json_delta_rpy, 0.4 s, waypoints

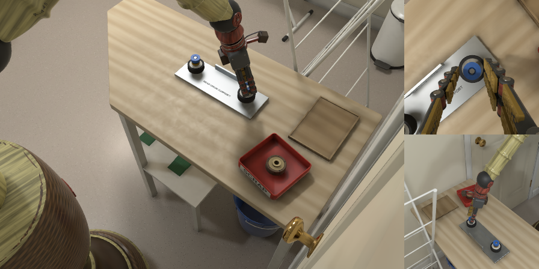R 787 -116 92, 22 -14 -96, -53 -85 0, 44. Camera 184 -571 926, 37 42 -83, 71 -70 -3

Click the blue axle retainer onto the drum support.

{"arm": {"position": {"x": -25.0, "y": 13.7, "z": 50.6}, "rotation": {"roll": -3.7, "pitch": -6.0, "yaw": 0.2}, "grip": 0.53}}
